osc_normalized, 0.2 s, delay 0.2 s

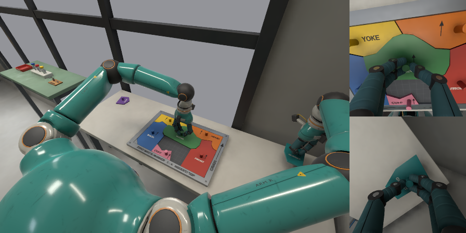R 583 -503 74, 3 -2 -100, 77 -64 4, 3, tips 0 -11 145, 12 11 146, -12 8 146. L 480 -42 35, 2 4 -100, -16 -99 -4, 5, tips 0 11 146, 12 -11 147, -12 -11 146. Base. Camera 12 -284 597, 64 39 -66, 50 -86 -2

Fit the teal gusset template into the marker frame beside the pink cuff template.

[0.000, 0.000, 0.000, 0.000, 0.000, 0.000, 1.00, 0.000, 0.000, 0.000, 0.000, 0.000, 0.000, 0.000, 0.007, 0.006, -0.001, 0.000, 0.024, -0.005, 0.005, 0.007, 1.00, 0.000, -0.006, 0.000, 0.000, 0.000, 0.000, 0.000, 0.000, 0.000, 0.000, 0.000, 0.000]
